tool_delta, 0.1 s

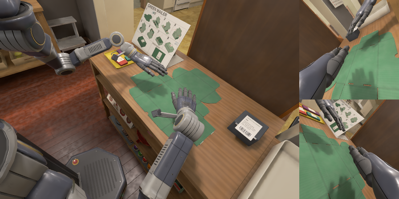R 166 522 368, 8 95 30, 23 -31 92, 30, tips 55 104 75, 26 143 97, 4 154 102, -17 144 98, -40 121 87. L 26 522 584, 29 95 -11, -89 31 32, 29, tips 55 -104 74, 27 -143 97, 5 -153 102, -17 -145 98, -39 -121 88. Base. Camera 1485, 6 77 63, 100 -7 0

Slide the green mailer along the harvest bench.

R499499504500500500499t500500500i500500500m500500500r500500500l500502497 L499501505500500500499t499500500m500500500r500500500l499498497 B500500500
